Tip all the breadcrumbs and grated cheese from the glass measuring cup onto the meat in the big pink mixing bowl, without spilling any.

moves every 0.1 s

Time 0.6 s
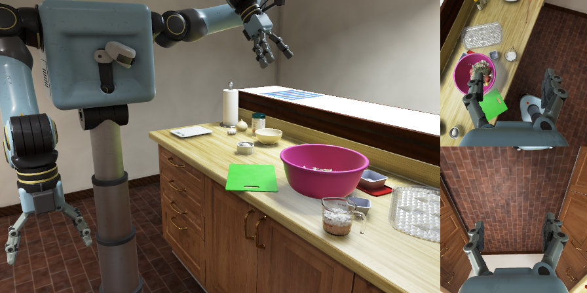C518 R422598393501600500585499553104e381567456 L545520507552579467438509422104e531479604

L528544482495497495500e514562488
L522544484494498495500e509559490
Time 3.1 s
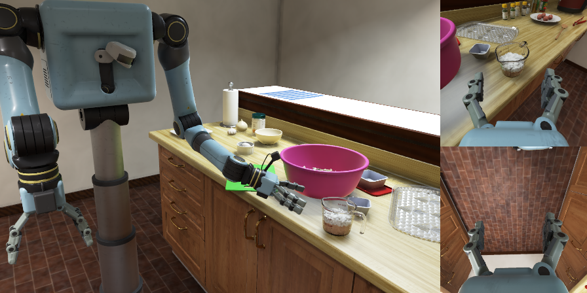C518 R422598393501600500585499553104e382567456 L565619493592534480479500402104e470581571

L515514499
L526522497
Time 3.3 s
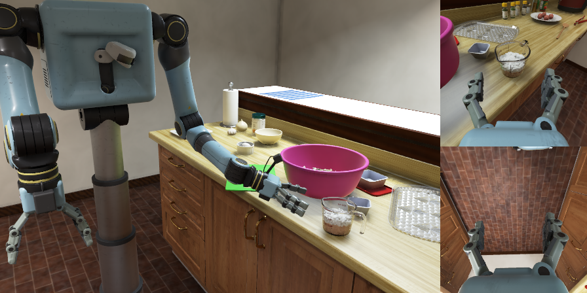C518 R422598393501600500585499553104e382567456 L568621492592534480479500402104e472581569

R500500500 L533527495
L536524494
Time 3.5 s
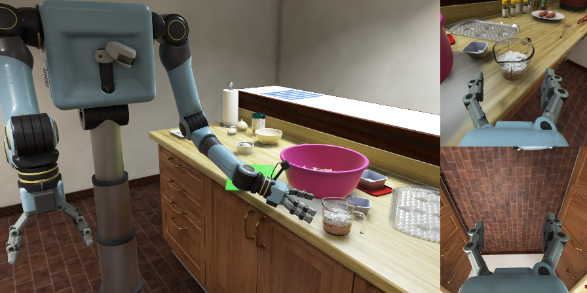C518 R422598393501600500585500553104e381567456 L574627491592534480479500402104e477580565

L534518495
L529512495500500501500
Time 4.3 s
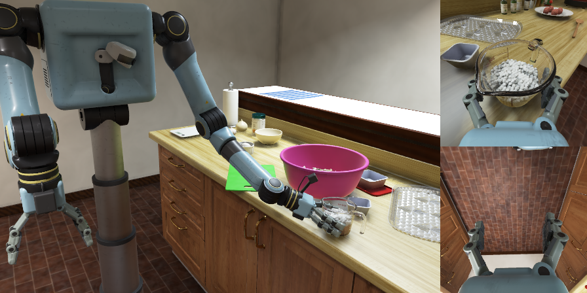C518 R422598393501600500585500553104e381567456 L593635487592534480478500402104e493574549

hold
hold
hold
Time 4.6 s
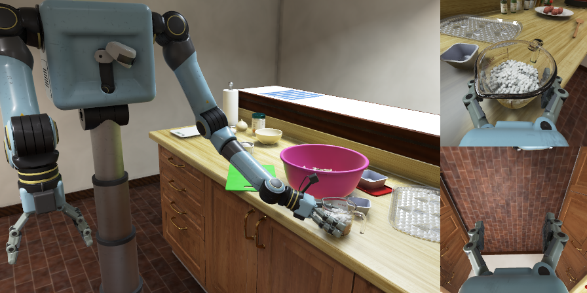C518 R422598393501600500585500553104e381567456 L594635487592534480478500402104e493574548

hold
L500499500500500500460
L500499500500500500460
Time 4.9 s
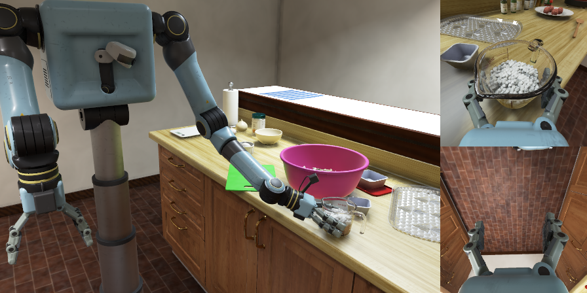C518 R422598393501600500585500553104e381567456 L594635487592534480478500402104e493574548

L500499500500500500460
L500500501500500500460
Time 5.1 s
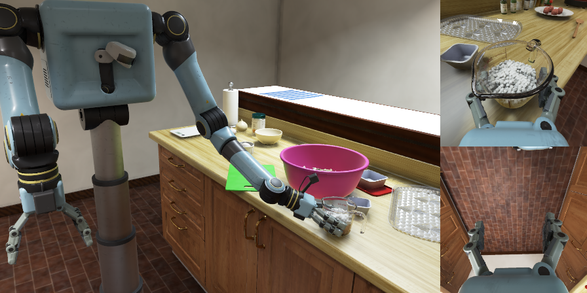C518 R422598393501600500585500553104e381567456 L594635487592534480478500402094e493574548

L500500501500500500490
L500500500500500500490
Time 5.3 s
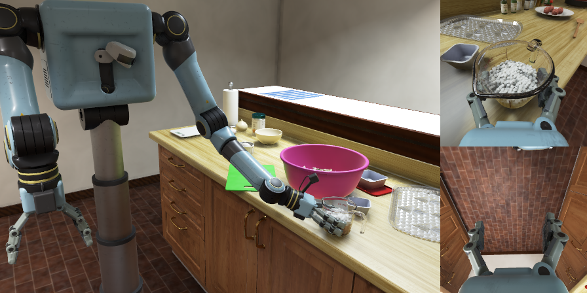C518 R422598393501600500585500553104e381567456 L594635487592534480479500402091e493574549

L500497500500500500490
L500493500
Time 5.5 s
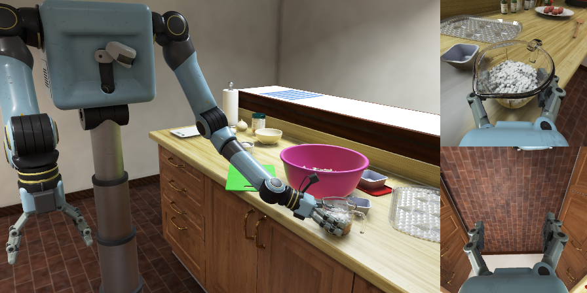C518 R422598393501600500585500553104e381567456 L594635487592534480479500402091e493574549

L501480499
L501462499500499499500
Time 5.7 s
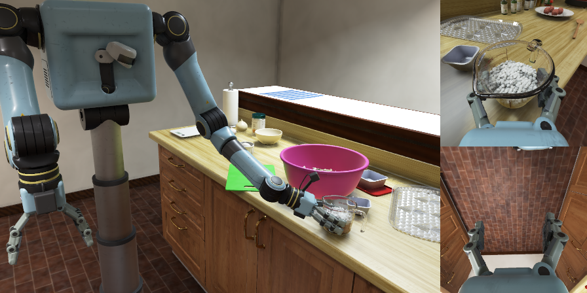C518 R422598393501600500585500553104e381567456 L594632487592535480479500402091e492575551

L501447500499498499500
L501440502499496499500
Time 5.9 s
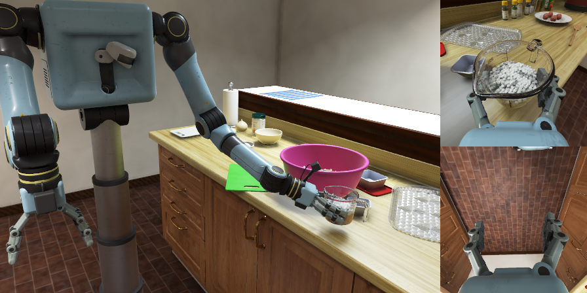C518 R422598393501600500585500553104e381567456 L594622487592535481480500402091e492575556

L503439504499494499500
L505440507499491499500
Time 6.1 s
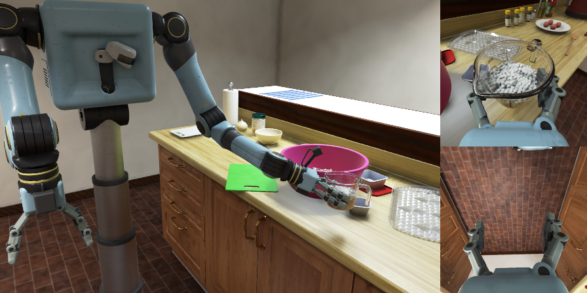C518 R422598393501600500585500553104e381567456 L594611488592535484484499401091e492575560

L508445516496489499500
L510455527491488500500
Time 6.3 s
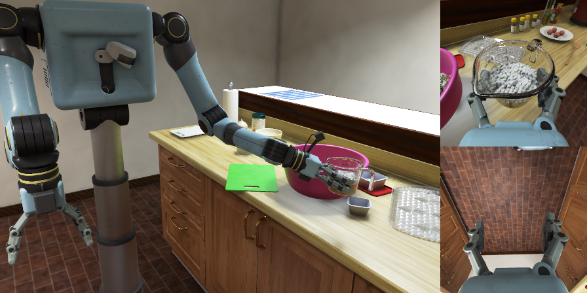C518 R422598393501600500585500553104e381567456 L596600491593535490491498400091e495574562

L511469538487488500500
L511481543485488500500
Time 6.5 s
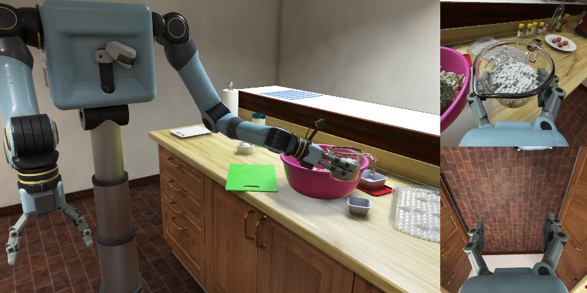C518 R422598393501600500585499553104e381567456 L598593498593536495499489401091e498572568

L511488545484489500500
L511491545483489499500
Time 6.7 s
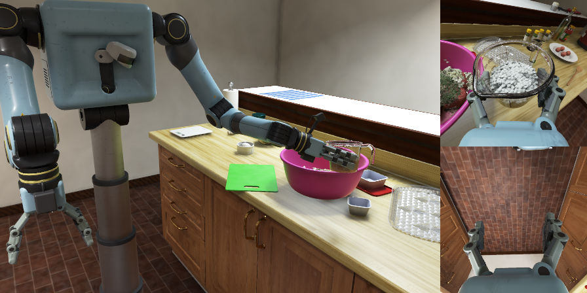C518 R422598393501600500585499553104e381567456 L600591507593536498506478403091e501569576

L510493540486491499500
L507495529490494499500
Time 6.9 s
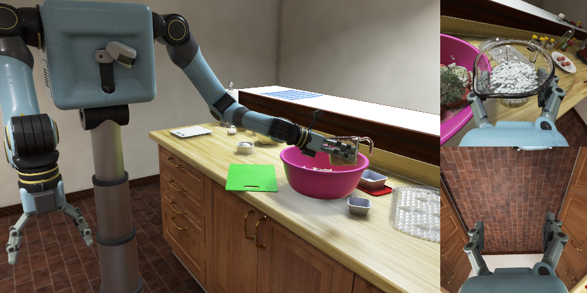C518 R422598393501600500585499553104e381567456 L602591516594535500513467406091e504566583

L503496516495496499500
L501497506
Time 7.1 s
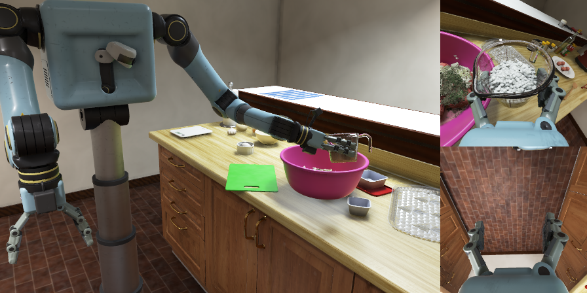C518 R422598393501600500585500553104e381567456 L603590520594535501515463408091e506564587

L500498501500499500500
hold
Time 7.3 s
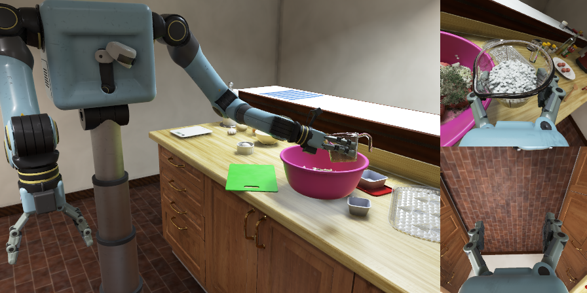C518 R422598393501600500585500553104e381567456 L603590520594535502516463408091e506564586

hold
hold
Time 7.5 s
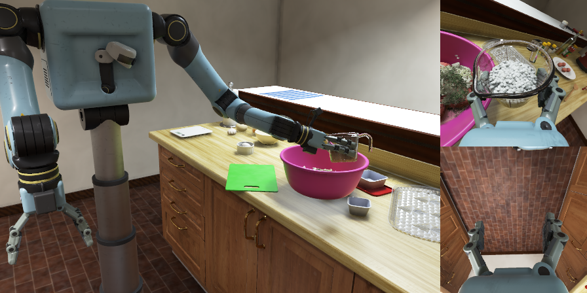C518 R422598393501600500585500553104e381567456 L603590520594535502516463408091e506564586

L499499504496500499500
L499501507491500499500
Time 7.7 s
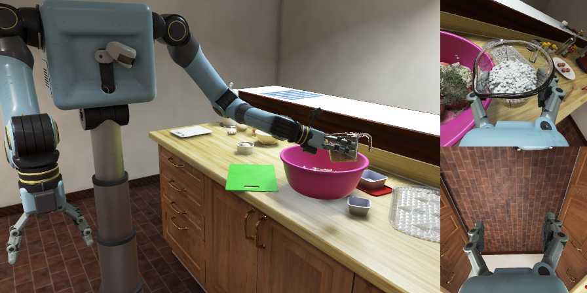C518 R422598393501600500585500553104e381567456 L603590520594535502516461409091e506563587

L500502511486499499500
L501503514482499499500
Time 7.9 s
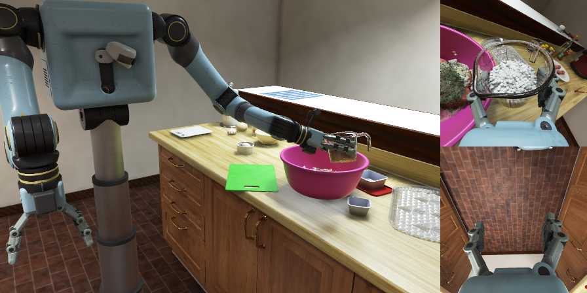C518 R422598393501600500585500553104e381567456 L603591522594534499516453413091e506561591

L501503516480499498500
L501504517480499498500
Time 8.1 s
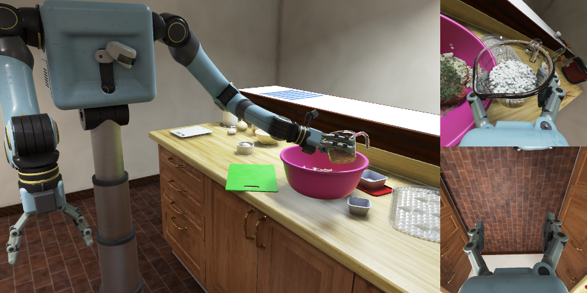C518 R422598393501600500585500553104e381567456 L604592526594533495516441421091e507558596

L501503517480498498500
L501502516480499498500
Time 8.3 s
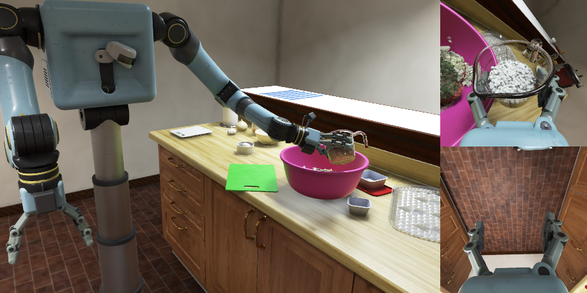C518 R422598393501600500585499553104e381567456 L604593529595530492516430430091e507556600

L500501515480499498500
L499501514481499498500
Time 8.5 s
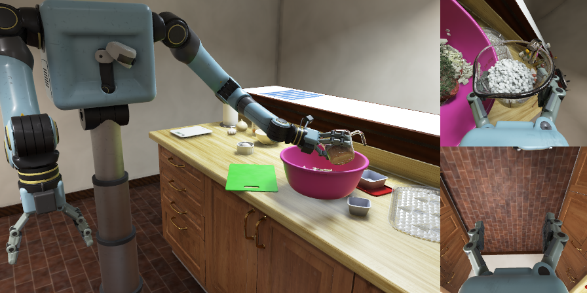C518 R422598393501600500585499553104e381567456 L605594532595527488515420441091e508553603

L499500513481499498500
L499500511480500498500
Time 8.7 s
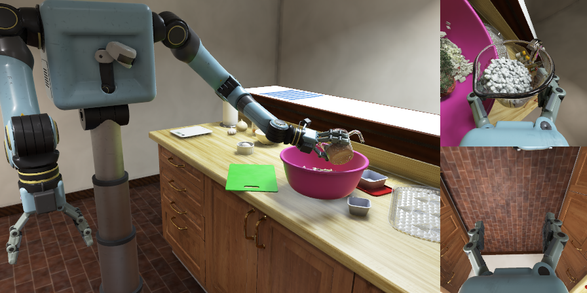C518 R422598393501600500585500553104e381567456 L605594535596524485514413453091e508551606

L499499509481500498500
L498499508482500498500
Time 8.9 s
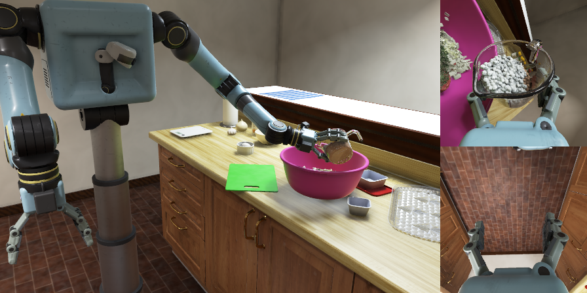C518 R422598393501600500585500553104e381567456 L605594537596520482513407465091e507550608

L498499506484499498500
L498498505486499498500
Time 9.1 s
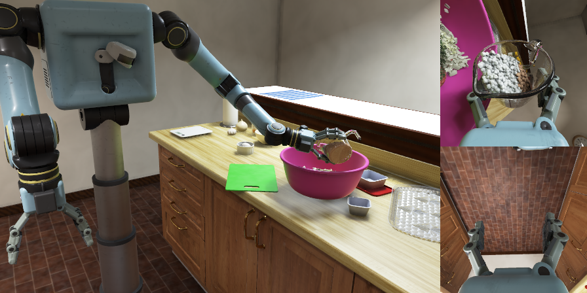C518 R422598393501600500585500553104e381567456 L604594538597517480512403477091e507549609

L498497504487500499500
L499497504488500499500
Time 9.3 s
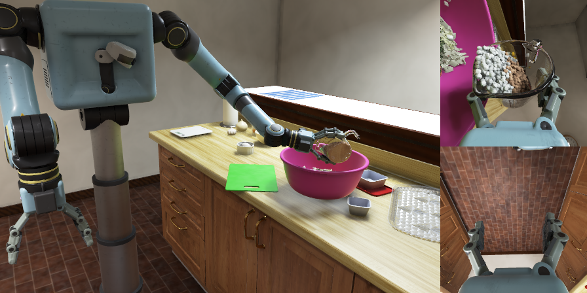C518 R422598393501600500585500553104e381567456 L604594539597514479511402486091e506549609

L500496504489500498500
L499496503489500498500
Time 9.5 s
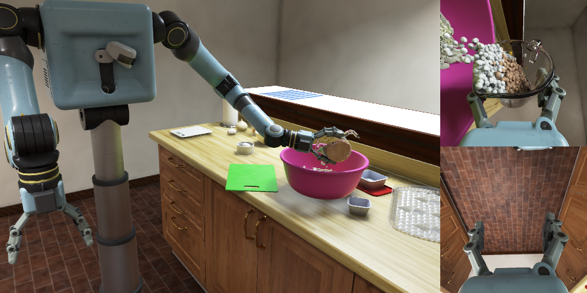C518 R422598393501600500585500553104e381567456 L604593540597511478510401494091e506549610

L499495502488500499500
L499494501488500499500
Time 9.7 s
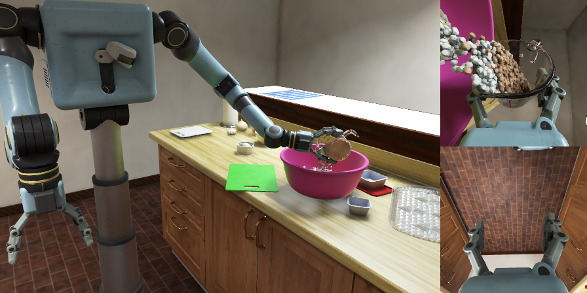C518 R422598393501600500585500553104e381567456 L604593540597508477509400502091e506549610

L499493501489500498500
L499493501489500498500
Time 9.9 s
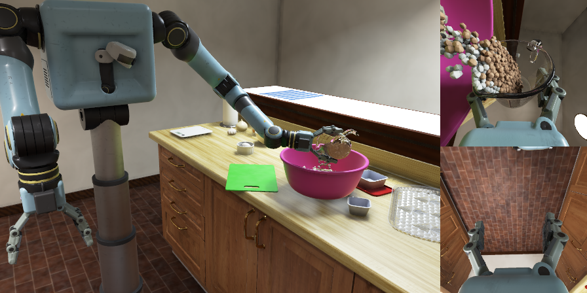C518 R422598393501600500585500553104e381567456 L604592540597505476508401510091e505550610

L499494502489500499500
L499494502489500499500
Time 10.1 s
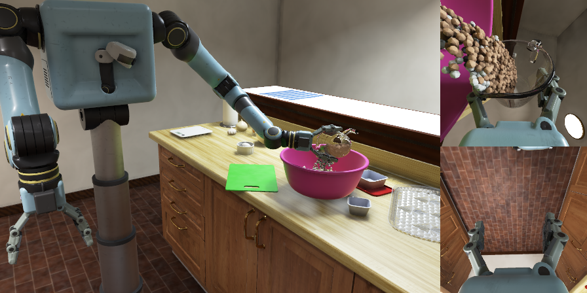C518 R422598393501600500585500553104e381567456 L604591541597502476507402518091e505550610

L499493502489500498500
L499493503488499498500
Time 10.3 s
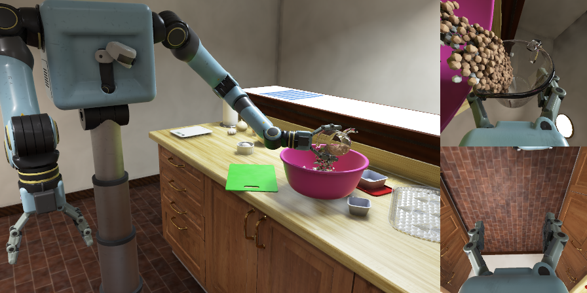C518 R422598393501600500585500553104e381567456 L604589541597499476506404526091e505550610

L499493504488500498500
L499493504487500499500
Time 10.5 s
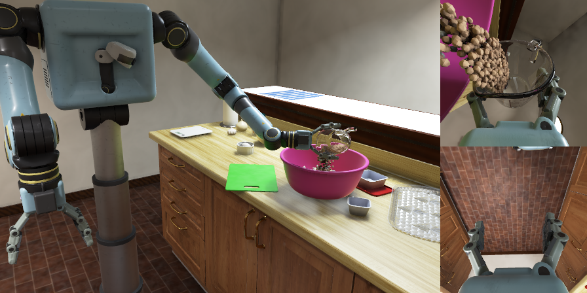C518 R422598393501600500585500553104e381567456 L604588542597496476505406534091e505550610

L499493505486500499500
L499493506486500498500
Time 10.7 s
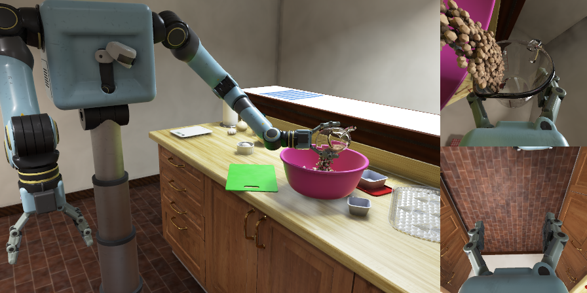C518 R422598393501600500585500553104e381567456 L604587543597493477504410544091e504550610

L498494506489500498500
L499495505492500499500
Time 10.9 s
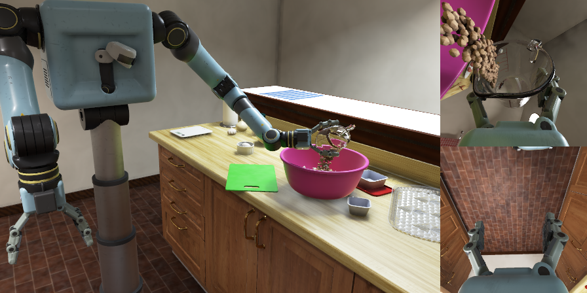C518 R422598393501600500585500553104e381567456 L604586544597490477503414551091e504550610

L499497503495500499500
hold
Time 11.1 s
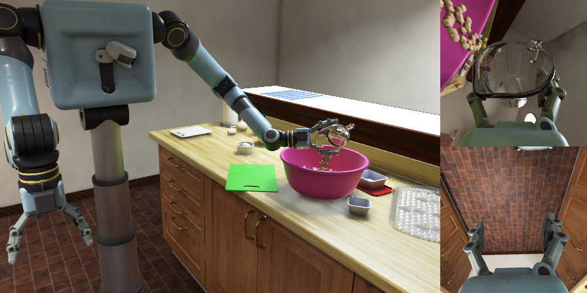C518 R422598393501600500585500553104e381567456 L604586545597488478503416555091e504550611

hold
hold
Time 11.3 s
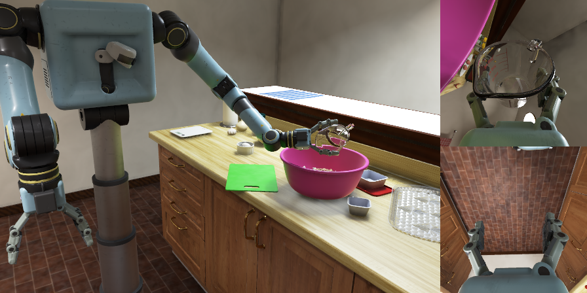C518 R422598393501600500585500553104e381567456 L604586545597488478502416555091e504551610

hold
L499498500
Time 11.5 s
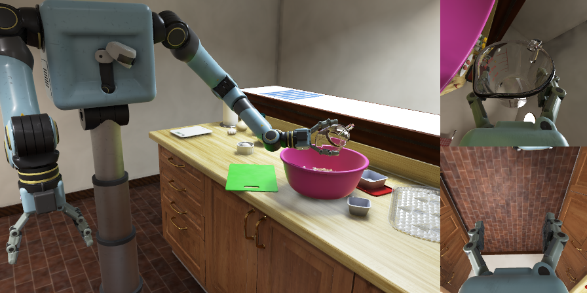C518 R422598393501600500585500553104e381567456 L604586545597488478502416555091e504551610

hold
L499498500
